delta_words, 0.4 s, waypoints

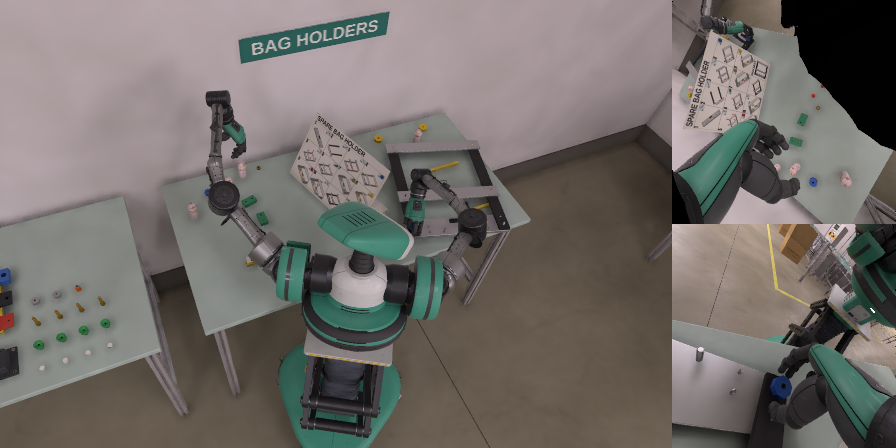R 415 1605 1207, 0 100 1, -10 1 -99, 43, tips 14 17 124, 24 76 125, 7 76 125, -10 40 66, -21 39 60. L -308 1295 1278, -46 89 2, -89 -46 4, 44, tips 15 -17 125, 21 -76 125, 4 -76 125, -12 -77 122, -27 -79 109. Base. Camera 1652, 5 80 60, 100 -6 0

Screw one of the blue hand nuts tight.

R close 19t501508500i500493500m500492500l501500500 L right 0 B500500500
